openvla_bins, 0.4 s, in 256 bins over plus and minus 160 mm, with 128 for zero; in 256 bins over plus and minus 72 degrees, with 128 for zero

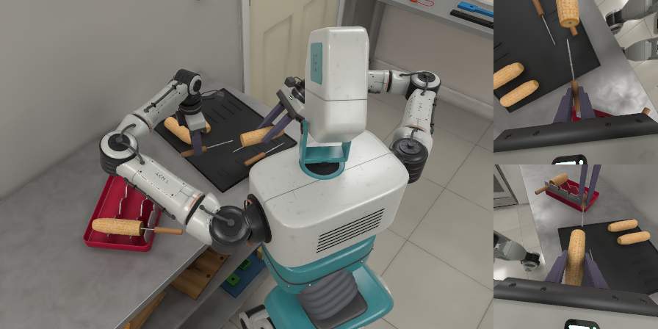R 54 -98 1466, -65 67 37, -34 -68 64, 40. L -156 -49 1417, 2 68 74, 36 68 -64, 15. Base. Camera 1134, -2 -68 -73

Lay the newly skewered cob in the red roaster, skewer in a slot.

122 130 126 128 128 128 71 124 132 124 128 129 129 0 128 128 128
